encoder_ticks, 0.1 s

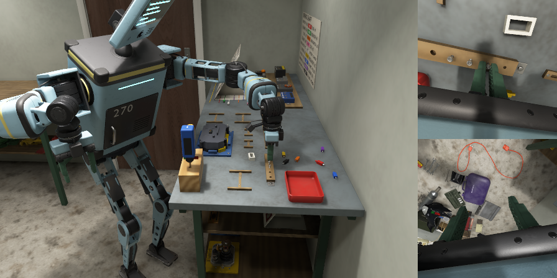R joints 126 84 -91 131 -83 96 -123, 352 -376 144, 1 0 -100, 17 99 0, 70. L joints 112 27 -98 59 -87 81 -112, 642 242 28, 0 0 -100, -59 81 0, 8. Torso joints 421. Base. Camera 1211 -695 650, -62 65 -44, 74 68 -4
3478,3006,1011,3539,1101,3140,648,70,3325,2357,934,2721,1054,2967,771,8,421,0,0,2048

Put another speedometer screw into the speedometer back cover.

3478,3007,1011,3539,1101,3140,648,70,3332,2359,936,2725,1056,2974,773,0,421,0,0,2048
